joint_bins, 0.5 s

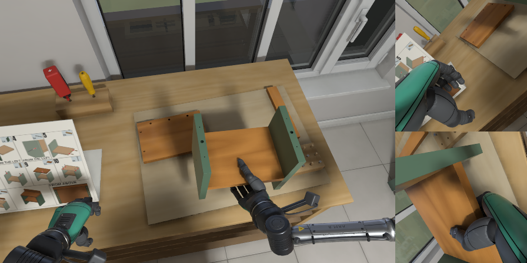R joints 117 42 -119 124 36 -66 -103, 558 -92 204, 96 27 0, 8 -29 -95, 10, tips 22 37 123, 20 64 126, 5 59 125, -11 54 121, -27 55 109. L joints 58 79 -43 117 76 -68 22, 488 306 185, -1 0 -100, -97 24 0, 52, tips 15 -13 125, 20 -80 126, 4 -80 125, -13 -80 121, -27 -83 110. Torso joints 279. Base. Camera 304 85 880, 49 -11 -87, -21 -98 1

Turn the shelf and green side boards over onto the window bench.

109 129 113 123 96 143 127 0 128 128 128 128 129 129 128 129 128 128 128 128 128 128 128 128 128 128 128 128 128 128 138 128 128 128 128 128 128 128 128 128 128 128 128 128 128 128 128 128 128 128
